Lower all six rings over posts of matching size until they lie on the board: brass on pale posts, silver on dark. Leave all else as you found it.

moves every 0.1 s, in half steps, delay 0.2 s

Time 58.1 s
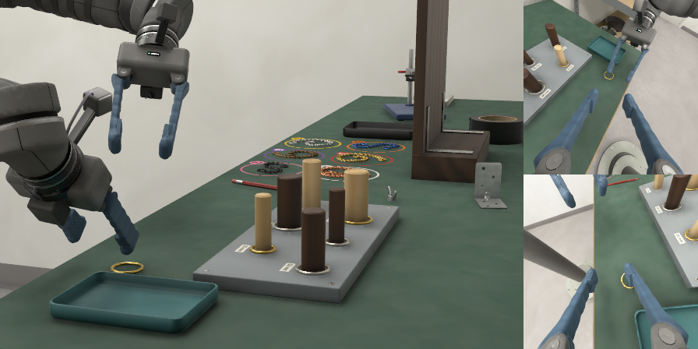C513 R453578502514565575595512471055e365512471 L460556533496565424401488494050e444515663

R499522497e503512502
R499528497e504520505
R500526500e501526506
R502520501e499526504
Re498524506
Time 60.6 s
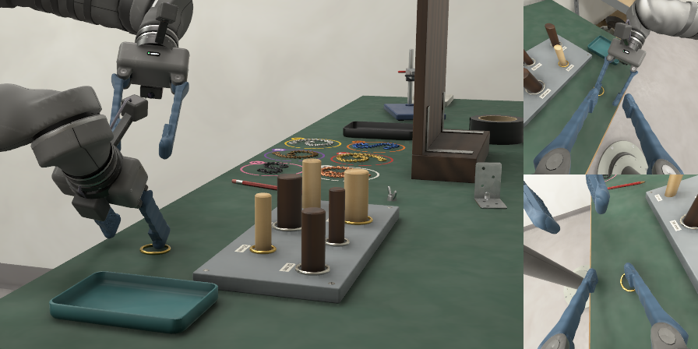C513 R460583523515566574595511470055e368525475 L460556533496565424401488494050e444515663

hold
R503488495490494500496 L498506499
R506476495478490500500 L497514498
R512468494461480500500 L496524495
R515470493450476499500 L496530495
R515478489440470499500 L494538491
R516486487433468498500 L494544488
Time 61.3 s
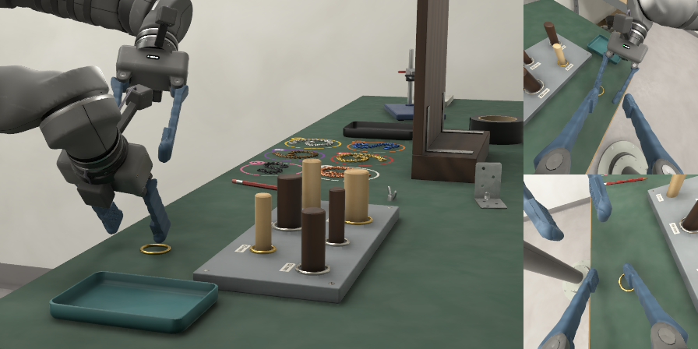C513 R461580523512572568596509474051e370521473 L460558532496565425401488494050e444516663

R517496485433468498500 L493548483
R520504485433470498500 L495550479
R520510485439472497500 L495550472
R519512486446476497500 L497548466
R516512491458480498500 L497542459
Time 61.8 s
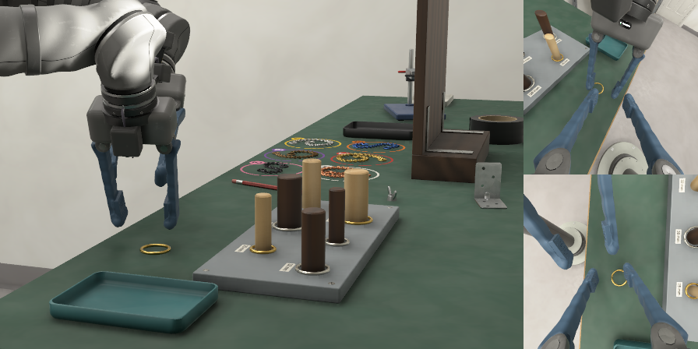C513 R463578520501594534600501492051e382518474 L459566530496565425401488495050e442521660

R512510494470486498500 L499538456
R507506497481492499500 L501530457
R503504499490496500500 L503524461
L502516472
hold
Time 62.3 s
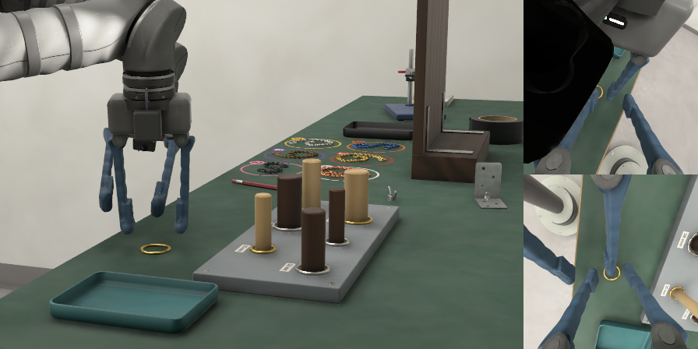C513 R466580519500600507600500505051e391523478 L458575522496565424401488495050e438526652

hold
hold
hold
R500508500 L499508494
R500516500 L500518493
R500524500 L500528493
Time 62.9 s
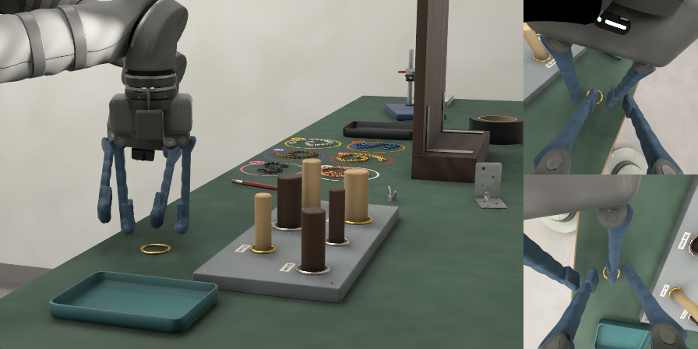C513 R466580519500600505600500506051e392524479 L458577519496565424401488494050e436527647

R500526500 L501532496
R499522502 L501528498
R500516500 L500520500
L501512503
R500504500 L498508506
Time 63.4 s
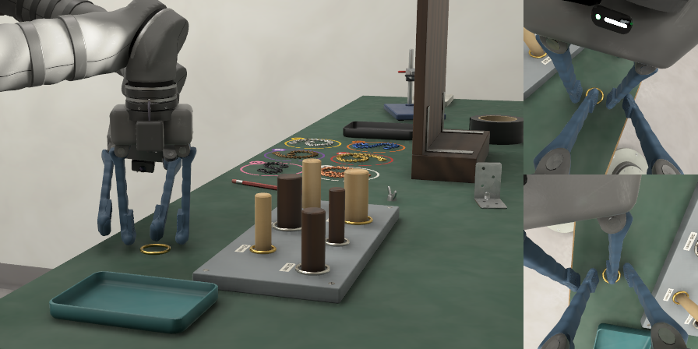C513 R466584519499600505600500506051e392525479 L458581518496565424401488495050e434530645

hold
hold
hold
hold
hold
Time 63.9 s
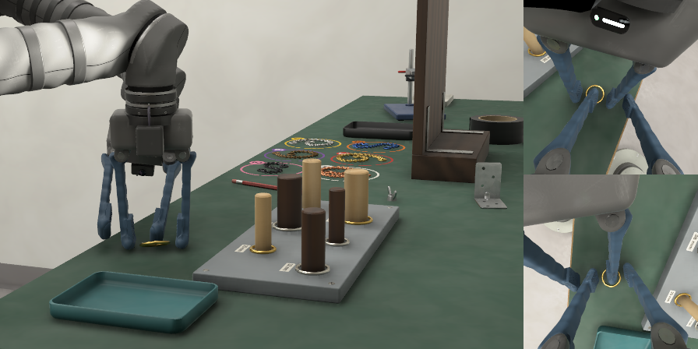C513 R466585519500600505600500506051e391526479 L458582518497565424401488495050e434530646

R500502500
R500504500
hold
hold
hold
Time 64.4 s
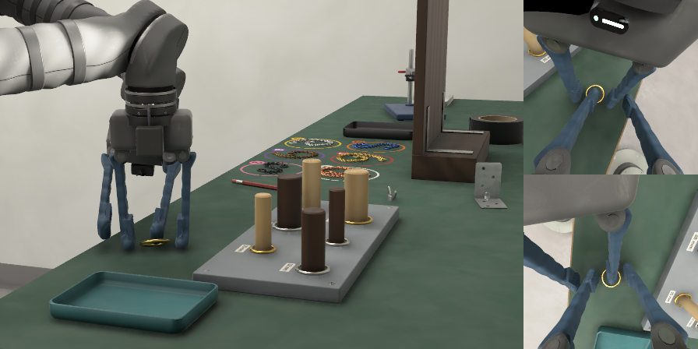C513 R466585519500600505600500506051e391526479 L458582518497565424401489495050e434530646

hold
R500500500500500500479
hold
hold
hold
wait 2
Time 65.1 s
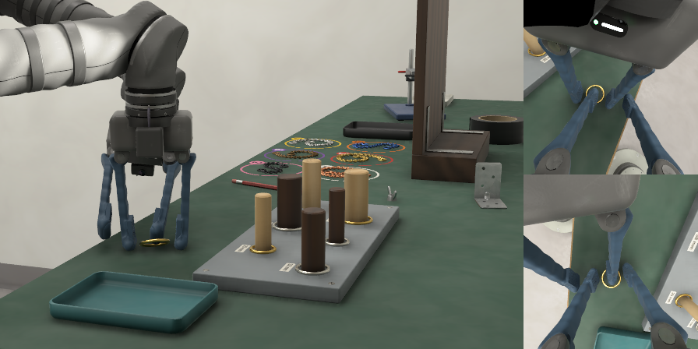C513 R466586519500600505600500506041e391526479 L458582518497565424401489495050e434530646

R501500498 L501500506
R501500498500500500493 L500490514
R504488498 L499476533e523482540
R508468498503500499500 L497462557e537476569
R525450510506500499500 L497454568e540472583
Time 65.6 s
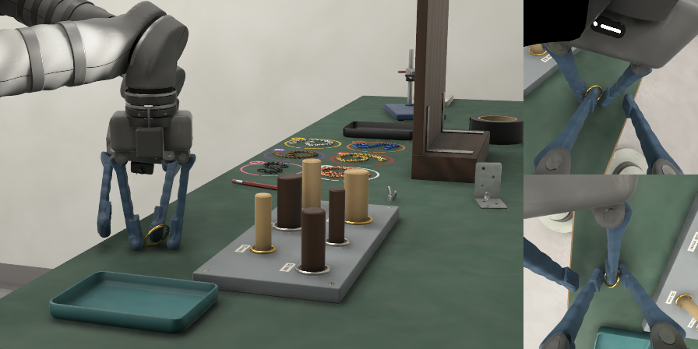C513 R466586519499600505600500506029e391526479 L458581519497565424401488494050e434530647

R525456513 L496466555
R521474512504500501500 L497480532
R508490506
hold
hold
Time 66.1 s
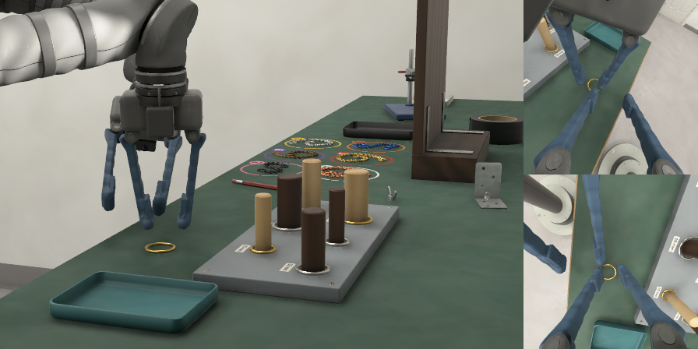C513 R470579520500600508600500506029e395525480 L458575529497565424401488494050e440526659

R496504499498500499522 L504504481
R490506500497500501500 L509508462
R487508501496500499500 L511510449
R486508503496500499500 L513510450
R489508502 L508508464
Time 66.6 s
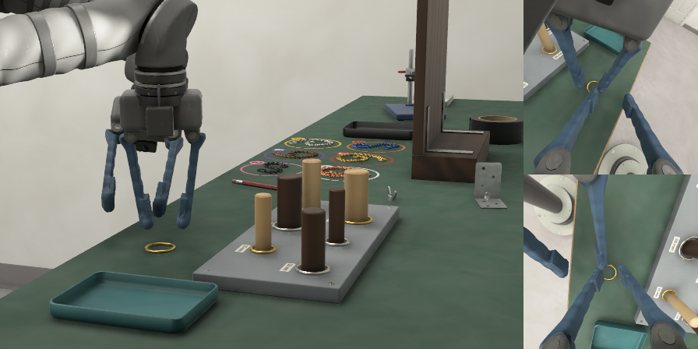C513 R469579520500600507600500505029e395525480 L458575526496565424401488495050e439526657

hold
R498502499
hold
hold
hold
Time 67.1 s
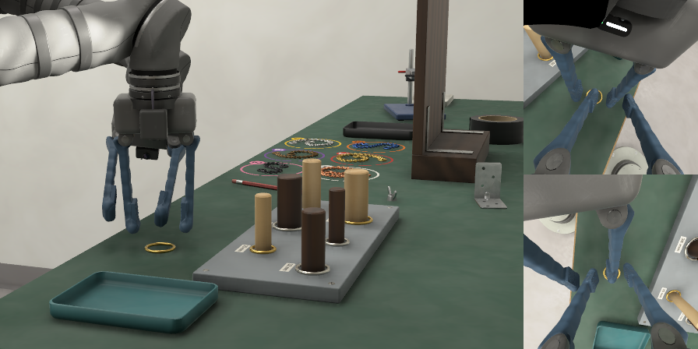C513 R468580520500600506600500505051e393525480 L460577520496565424401488495050e436527649

hold
R500508500 L501508496
R500516500 L502518494
R500524500 L500528493
R500526500 L501532496
R500522500 L501528498
R500516500 L500520500
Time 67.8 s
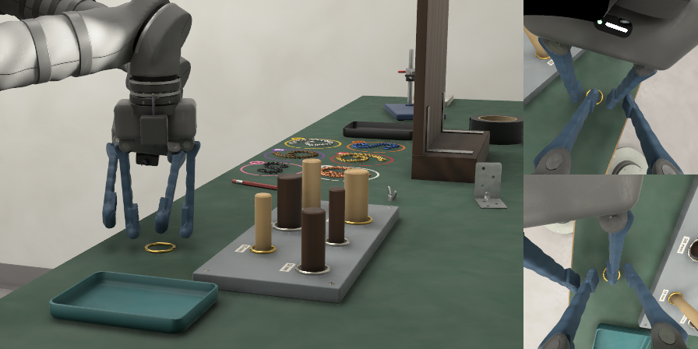C513 R468583520500600506600500506051e393525480 L460579519496565424401488495050e435528647

L501512503
L501508506
L500508507500500500500
hold
hold
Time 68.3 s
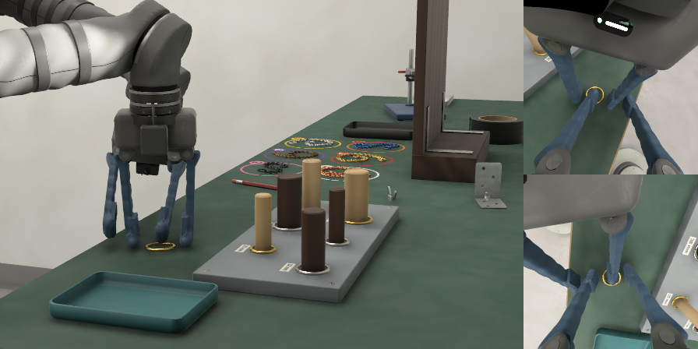C513 R468585520500600506600500505051e393527480 L460582519496565424401488495050e434530647

L501506503
hold
hold
R500500500499500502479
hold
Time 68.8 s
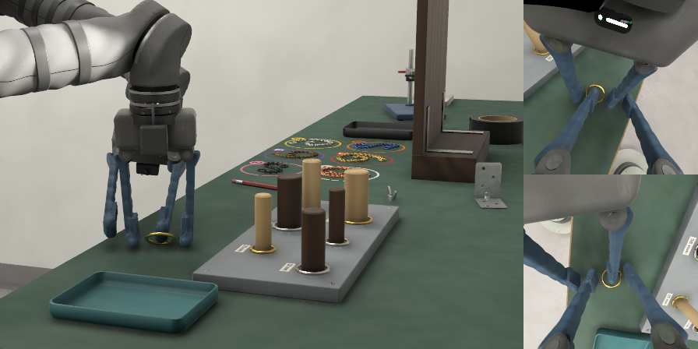C513 R468585520500600506600500505051e393527480 L460582520497565424401489495050e434530648

hold
hold
hold
hold
L501500506
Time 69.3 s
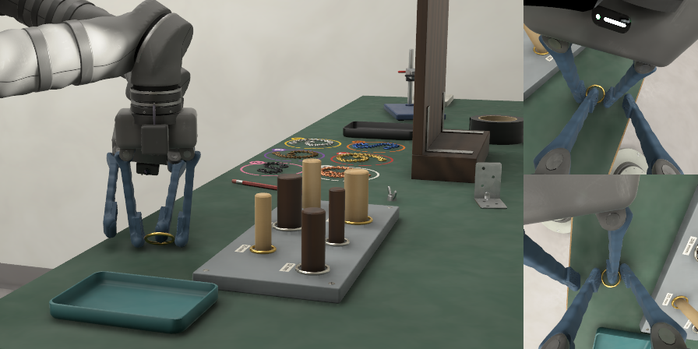C513 R468585520499600505600500505038e393527480 L460582520497565424401488495050e434530648

L498490513
R503490499501500498500 L497476532
R507470500503502499500 L496460555
R528450512511506498500 L496452573e539470588
R560436537524514497500 L496448575
R592436561536522493500 L496442573
